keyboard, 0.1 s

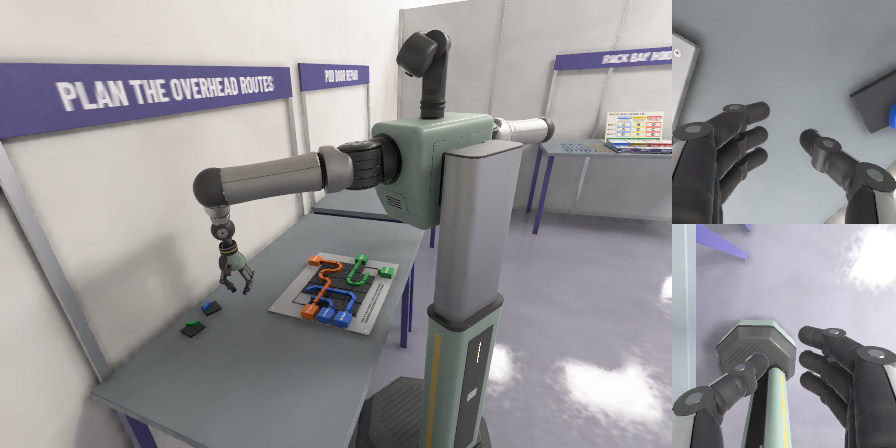R 507 587 1339, 5 100 -1, 99 -5 -9, 26, tips 0 -23 145, 23 21 146, 0 21 146, -23 21 146. L -386 662 958, 6 100 -1, -100 6 -5, 27, tips 0 23 145, 23 -21 147, 0 -22 146, -23 -21 146. Base. Camera 1550, -2 41 91, 100 6 0

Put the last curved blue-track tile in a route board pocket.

L> a24 f1 s6 e1
